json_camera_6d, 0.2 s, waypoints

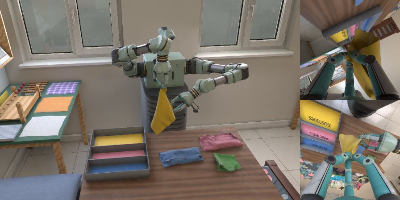R 68 -74 1392, 2 88 47, 100 2 -9, 3, tips 0 -6 147, 0 8 146, -14 2 141. L 127 63 1497, -79 61 -1, 34 43 -84, 0, tips 0 9 148, 5 -5 149, -5 -4 148. Base. Camera 973, -2 -88 -47
{"right": {"position": [0.068, -0.074, 1.392], "rotation": [0.088, -0.468, 0.879, 0.996, 0.023, -0.088], "gripper": 0.003, "thumb": [0.000, -0.006, 0.147], "index": [0.000, 0.008, 0.146], "middle": [-0.014, 0.002, 0.141]}, "left": {"position": [0.127, 0.063, 1.497], "rotation": [0.501, 0.668, 0.550, 0.344, 0.429, -0.835], "gripper": 0.000, "thumb": [0.000, 0.009, 0.148], "index": [0.005, -0.005, 0.149], "middle": [-0.005, -0.004, 0.148]}, "base": [0.000, 0.000, 0.000]}

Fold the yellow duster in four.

{"right": {"position": [0.065, -0.070, 1.394], "rotation": [0.149, -0.466, 0.872, 0.989, 0.052, -0.141], "gripper": 0.020, "thumb": [0.000, 0.018, 0.130], "index": [-0.025, -0.014, 0.120], "middle": [0.005, -0.003, 0.131]}, "left": {"position": [0.153, 0.056, 1.495], "rotation": [0.625, 0.575, 0.528, 0.310, 0.438, -0.844], "gripper": 0.009, "thumb": [0.000, -0.007, 0.140], "index": [-0.013, 0.008, 0.135], "middle": [0.013, 0.008, 0.135]}, "base": [0.000, 0.000, 0.001]}
